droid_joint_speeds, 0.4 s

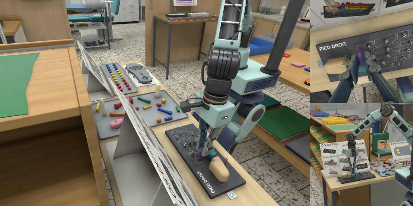R joints -31 41 14 92 -12 49 47, 437 359 935, 0 0 -100, 6 -100 0, 15. Torso joints 392. Base. Camera 764 697 1389, -34 -76 -55, -92 39 3

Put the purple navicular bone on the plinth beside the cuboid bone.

[-0.01, 0.07, -0.02, -0.01, -0.01, -0.06, 0.00, 1.00, -0.001, 0.000, 0.000, 0.000]
